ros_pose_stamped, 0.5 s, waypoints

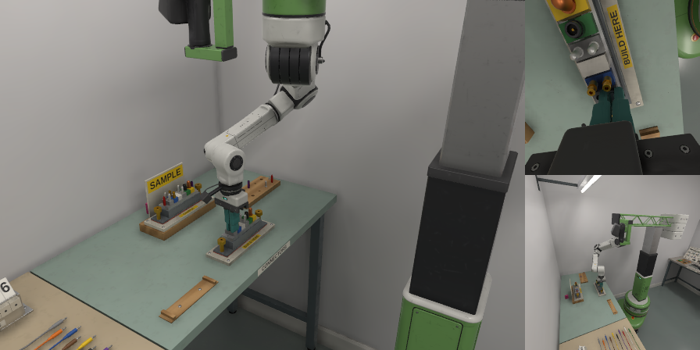R 532 -13 885, 0 -1 -100, -99 15 0, 6. Base. Camera -170 939 1614, 48 -77 -43, -85 -53 -1
pose: {position: {x: 0.5323, y: -0.0130, z: 0.8850}, orientation: {x: 0.650, y: -0.760, z: 0.002, w: 0.003}}
gripper: {position: 0.0064}
base: {forward: 0.0000, left: 0.0000, turn_left: 0.000}

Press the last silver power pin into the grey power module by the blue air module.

pose: {position: {x: 0.5326, y: -0.0132, z: 0.8905}, orientation: {x: 0.651, y: -0.759, z: 0.002, w: 0.003}}
gripper: {position: 0.0214}
base: {forward: 0.0001, left: 0.0000, turn_left: 0.000}
